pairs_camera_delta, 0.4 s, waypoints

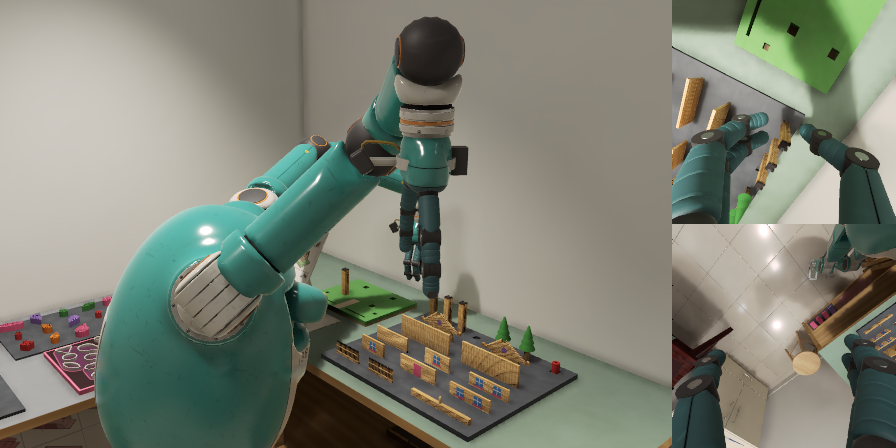R 100 42 793, 0 96 28, -1 -28 96, 126, tips 0 -75 146, 12 74 147, -12 74 147. L 218 130 1849, -3 96 27, 43 -23 87, 34, tips 0 26 145, 12 -25 147, -12 -24 147. Base. Camera 789, 0 -96 -28

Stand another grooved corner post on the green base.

L: position x=+109 y=+37 z=-86 rotation rx=+0.9 ry=+0.4 rz=-1.5 grip=+1 thumb thumb_x=+0 thumb_y=+0 thumb_z=+0 index index_x=+0 index_y=+0 index_z=+0 middle middle_x=+0 middle_y=+0 middle_z=+0 | base forward=+0 left=+0 turn_left=+0.0
